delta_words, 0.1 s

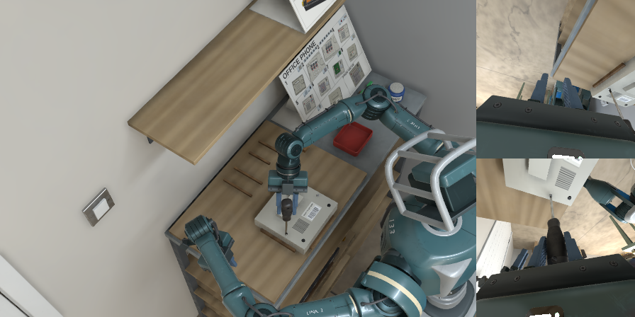R 35 1425 791, -6 88 -47, 100 2 -7, 33. L -137 1491 639, 31 94 -15, 45 0 89, 30. Base. Camera 1639, -6 82 57, 100 8 0

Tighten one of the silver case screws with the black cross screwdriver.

R down 4 cw 16 close 33 L left 1 down 1
